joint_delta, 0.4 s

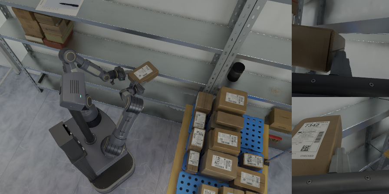R joints -34 45 11 113 50 -58 138, 532 77 1087, 93 14 -35, 13 -99 -5, 0. L joints 46 18 39 136 -11 -36 -23, 504 224 1089, 92 -19 -34, 17 98 -7, 0. Torso joints 576. Base. Camera -83 -655 2583, 32 37 -87, 78 -62 2

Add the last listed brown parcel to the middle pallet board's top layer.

R494503508498488504505501 L493509508499491500500501 B507491482
